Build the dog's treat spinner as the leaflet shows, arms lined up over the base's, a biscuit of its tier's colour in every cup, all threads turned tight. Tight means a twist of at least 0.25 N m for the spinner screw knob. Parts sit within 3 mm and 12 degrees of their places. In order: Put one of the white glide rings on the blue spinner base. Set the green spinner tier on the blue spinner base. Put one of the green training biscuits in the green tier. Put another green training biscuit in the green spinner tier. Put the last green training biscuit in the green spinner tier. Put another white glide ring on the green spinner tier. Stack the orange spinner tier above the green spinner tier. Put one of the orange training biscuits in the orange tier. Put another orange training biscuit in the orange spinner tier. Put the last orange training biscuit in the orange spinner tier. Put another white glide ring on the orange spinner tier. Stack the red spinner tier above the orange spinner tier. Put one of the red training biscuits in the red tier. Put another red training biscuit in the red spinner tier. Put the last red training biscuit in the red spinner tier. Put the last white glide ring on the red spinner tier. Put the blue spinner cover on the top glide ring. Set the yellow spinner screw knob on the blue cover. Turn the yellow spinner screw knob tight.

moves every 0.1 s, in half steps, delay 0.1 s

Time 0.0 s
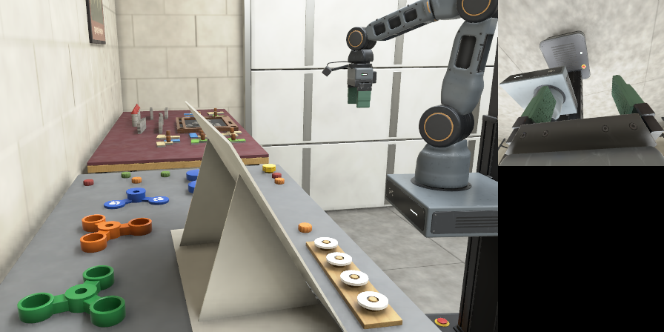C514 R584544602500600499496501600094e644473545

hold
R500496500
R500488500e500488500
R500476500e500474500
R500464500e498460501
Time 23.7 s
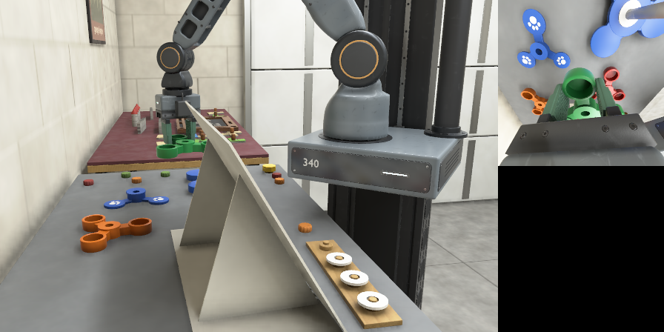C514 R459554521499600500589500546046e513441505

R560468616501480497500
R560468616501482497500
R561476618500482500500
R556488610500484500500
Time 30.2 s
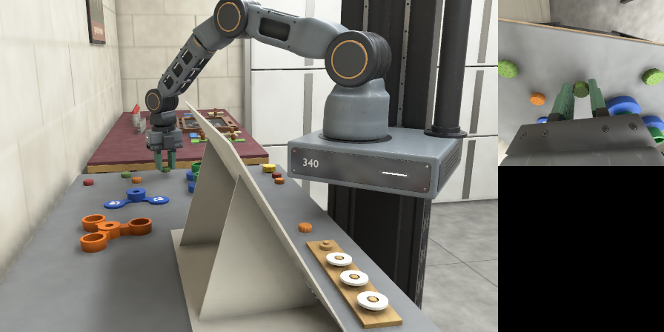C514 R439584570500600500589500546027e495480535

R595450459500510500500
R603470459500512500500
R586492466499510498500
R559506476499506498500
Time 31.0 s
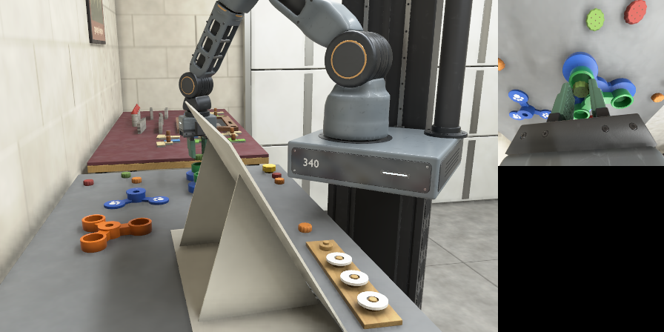C514 R464574560500600501593500537027e508456530

hold
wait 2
R503512501
R504524502
R501526502
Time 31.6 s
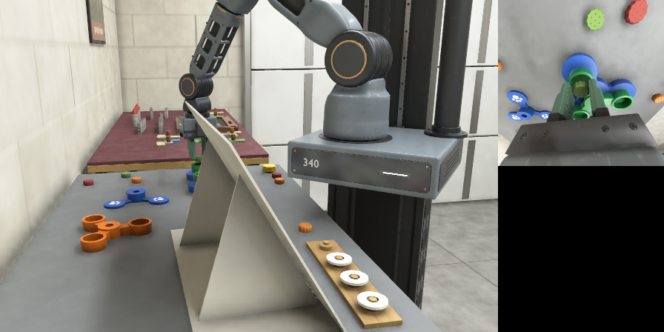C514 R465576560500600500593499537027e507458531

R500520500
R500512500
R500504500500500500503
hold
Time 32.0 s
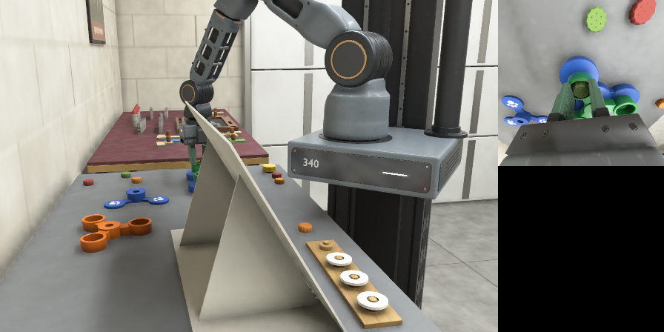C514 R465579560500600500593499537027e506460531

hold
R500500500
hold
hold
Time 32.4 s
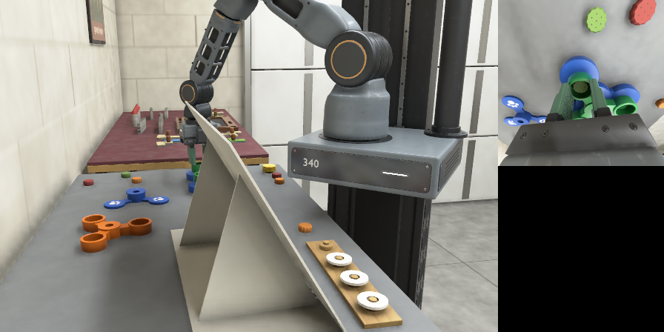C514 R465579560500600500593500537030e506460531

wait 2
R488480501496512501513
R473462504493526500500
R447466507484550499500
R422486510479572498500
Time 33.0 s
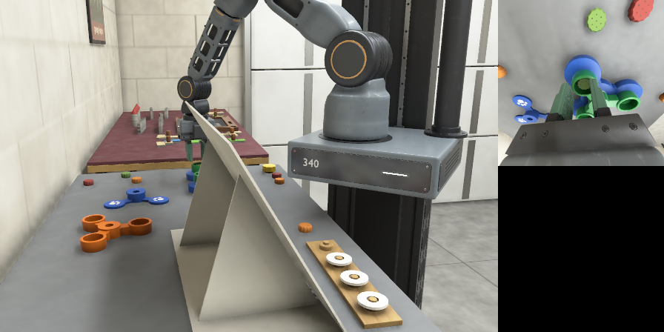C514 R462575560500600498596500529033e506459531

R406500511474584501500
R401502512473586504500
R401502512475584510500
R400504513477586513500
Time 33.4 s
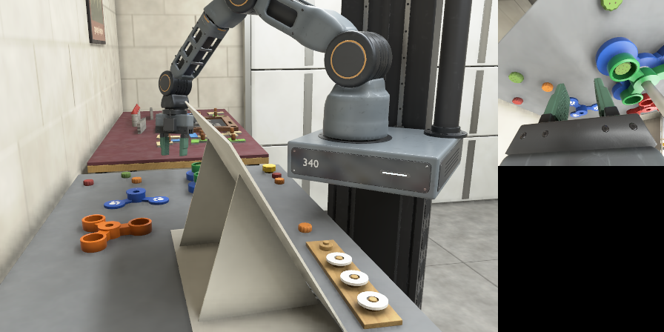C514 R444574562495598482596500473043e501469535

R396504515480588516500
R398504517482586520500
R399504519484586523500
R403506521487582523500
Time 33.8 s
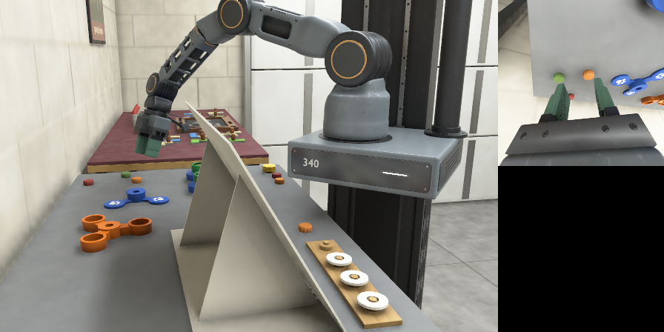C514 R421575566469592478557500418043e495483537

R422512517492566520500
R447520512497546514500
R473516506501524509500
R489506502501508504500
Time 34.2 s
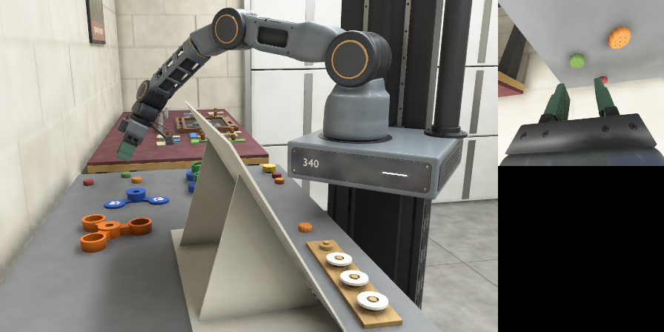C514 R407577568452587489520499402043e493489536

hold
R501500502
hold
hold
hold
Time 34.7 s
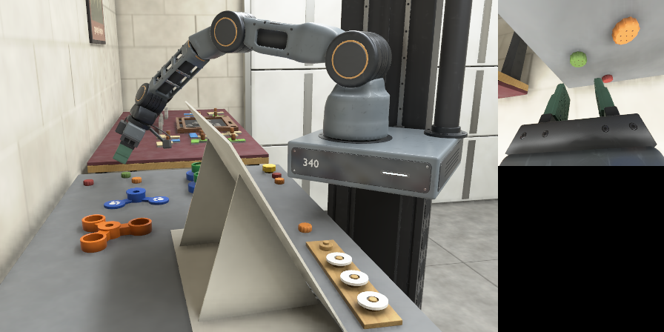C514 R406578569450586491517499401043e493490535

R503520498503500501500
R505542497
R502550496
R500538500
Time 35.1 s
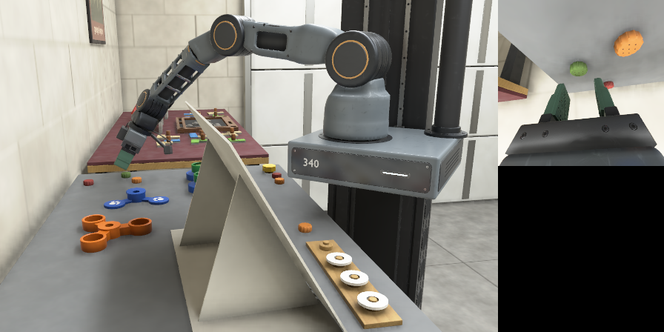C514 R407584568450586492517500401043e492492535

R500522500
hold
hold
R502500499500500500482
hold
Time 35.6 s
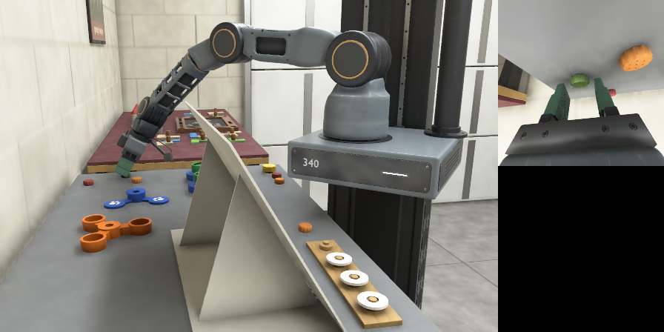C514 R407587568450586492517501401043e492496536

hold
hold
hold
hold
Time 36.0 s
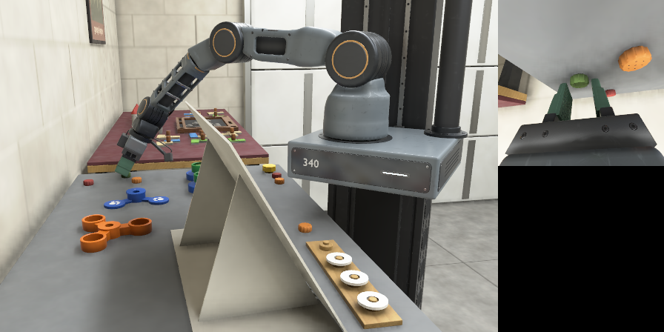C514 R407587568450586492517501401028e492496536

hold
hold
R504470499
R516440501499498498500
R547420509499494498500
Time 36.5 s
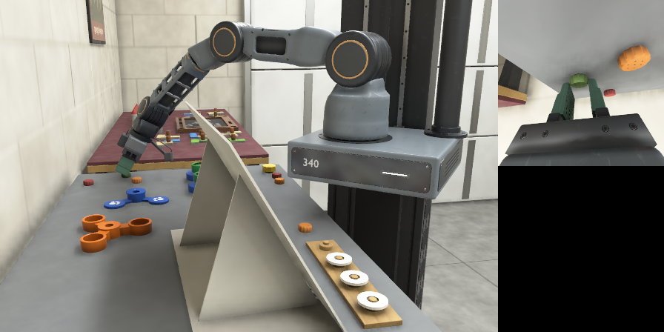C514 R407586568450586492517501401027e492494536

R582426514499490498500
R607438519500488500500
R622452518500488500500
R626462511500486500500
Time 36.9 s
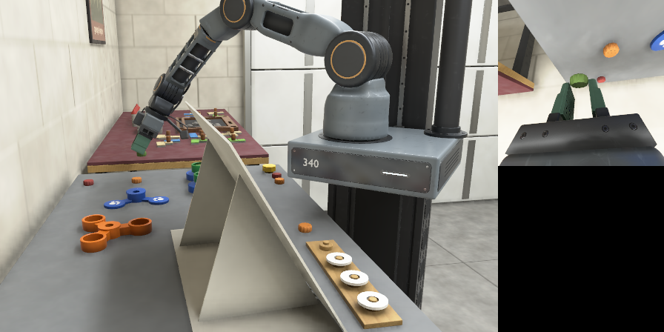C514 R422570571451587489522500403027e500474537

R629462501499486498500
R628460485499486498500
R625460470499484498500
R620462452499484498500
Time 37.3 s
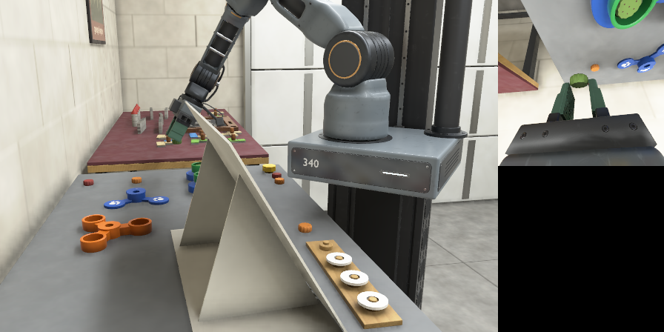C514 R451561571452586484532500405027e517453537

R615466438499486498500
R608476428500486500500
R603494424500486500500
R588536434499488498500
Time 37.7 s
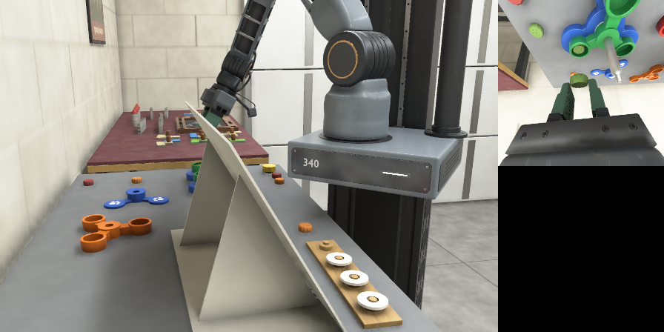C514 R474555558454586480542501409027e530441530

R565574450499490498500
R537584472
R516570489
R505540497
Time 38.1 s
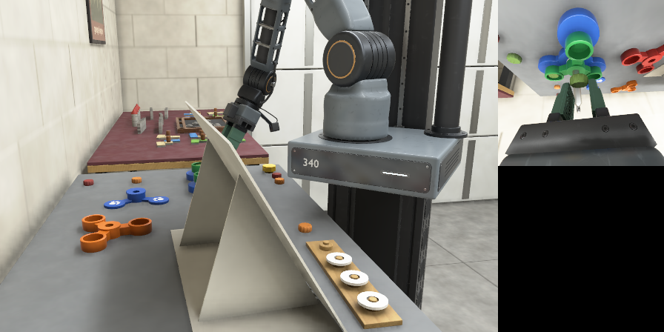C514 R486566550456587477547500411027e528444534

hold
hold
hold
R500500500
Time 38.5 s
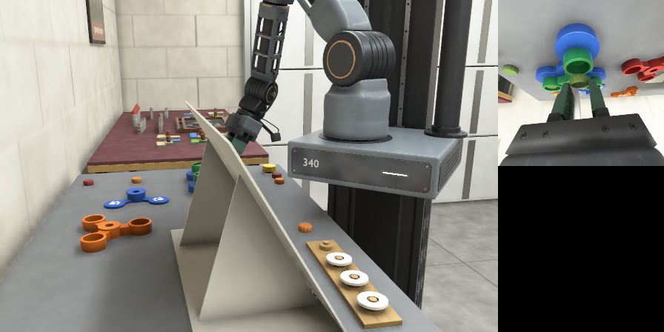C514 R486571550456587477547500412027e526448538

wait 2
R503512501
R503524501
R503528501
R500522500
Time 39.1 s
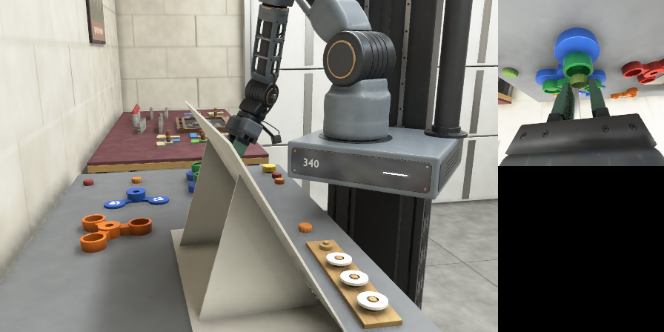C514 R487574550456587477547500412027e525449539

R502512499
R500504500500500500503
hold
hold
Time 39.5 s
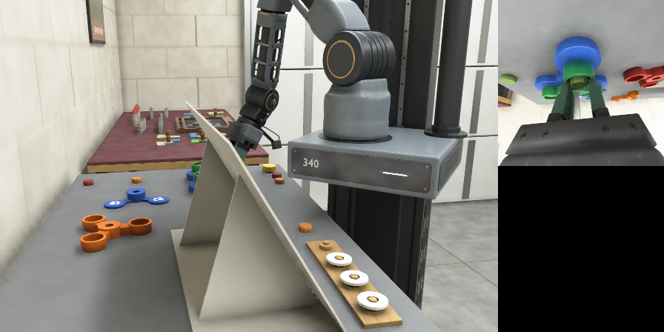C514 R487577550456587477547500412027e524452541

hold
hold
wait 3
R496480505503488498513
R494462512505472494500
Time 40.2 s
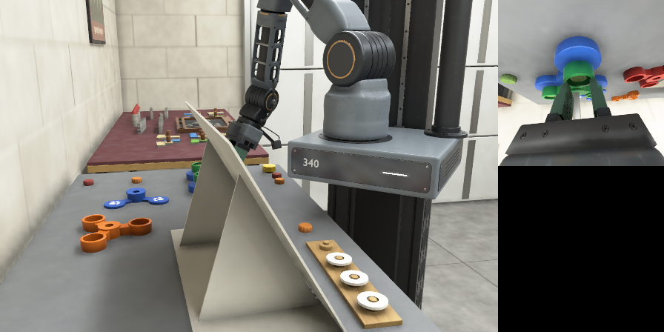C514 R487576550456587476547500412030e524451540

R485470525509446489500
R479492536513424487500
R475506544516412484500
R473508545520410486500
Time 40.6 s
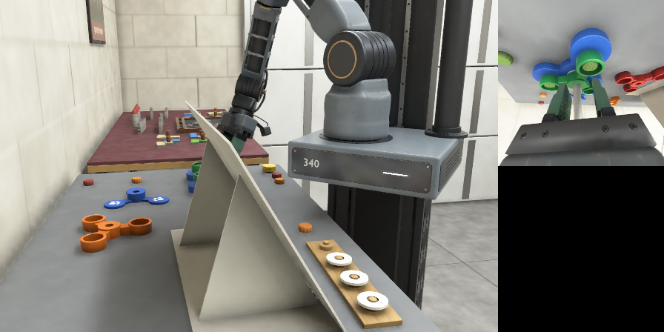C514 R483572555475591468580501440043e521452539

R474508547522410490500
R471510549523408494500
R471510549522410497500
R469508550521412502500
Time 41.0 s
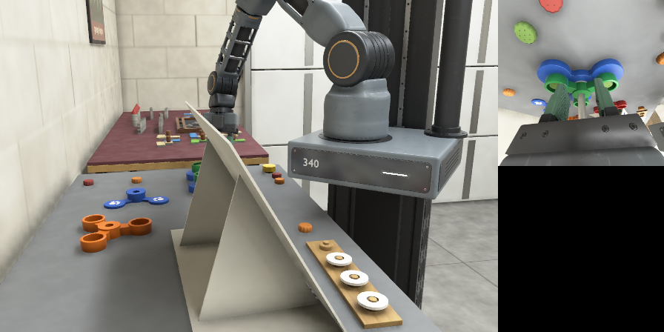C514 R478573564498596473600500493043e515457540

R467508551521410505500
R466508550520410508500
R465510548520410511500
R464510547516416513500
